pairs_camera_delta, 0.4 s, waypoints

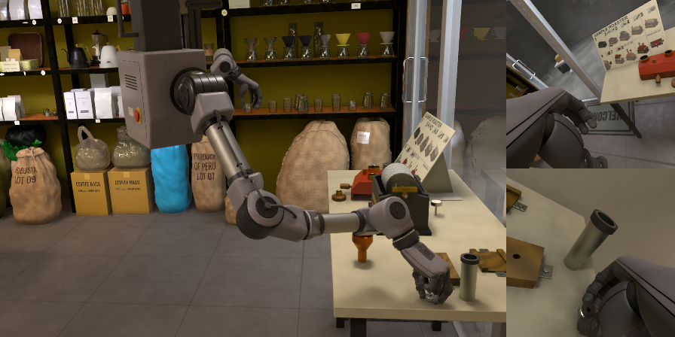R 429 307 1215, 4 96 28, 80 13 -59, 18, tips 15 29 124, 22 63 125, 5 61 125, -11 40 62, -27 37 56. L -10 -255 2057, 4 96 26, -88 16 -44, 40, tips 15 -19 124, 23 -74 125, 5 -75 126, -13 -75 122, -34 -75 109. Base. Camera 662, -5 -96 -27

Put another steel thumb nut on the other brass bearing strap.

R: position x=-1 y=-12 z=-3 grip=-15 thumb thumb_x=+2 thumb_y=+13 thumb_z=-4 index index_x=-1 index_y=-8 index_z=-2 middle middle_x=+0 middle_y=-6 middle_z=-2 ring ring_x=+0 ring_y=+0 ring_z=-4 little little_x=+0 little_y=+1 little_z=-3 | L: rotation rx=+0.0 ry=-0.1 rz=-0.1 grip=-1 thumb thumb_x=+0 thumb_y=+1 thumb_z=+0 index index_x=+0 index_y=+0 index_z=+0 middle middle_x=+0 middle_y=-1 middle_z=+0 ring ring_x=+0 ring_y=+0 ring_z=+0 little little_x=+0 little_y=+0 little_z=+0 | base forward=+0 left=+0 turn_left=+0.0
